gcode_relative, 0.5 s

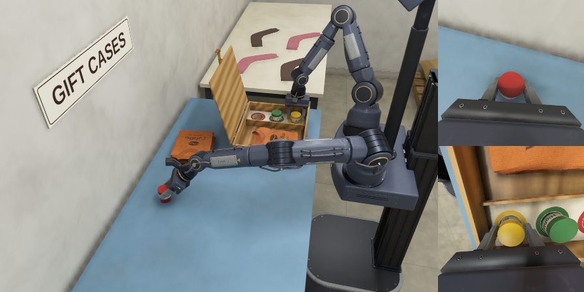R 360 -278 48, 0 1 -100, 100 1 0, 59. L 821 355 44, 69 15 -71, 21 -98 0, 49. Base. Camera 276 1348 1113, 23 -76 -61, -97 -26 -5

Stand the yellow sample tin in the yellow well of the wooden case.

T1 G91 G1 X-0.1 Y0.5 Z19.9
T2 G91 G1 X0.0 Y0.0 Z0.0 A0.0 B0.0 C0.0 S44.8
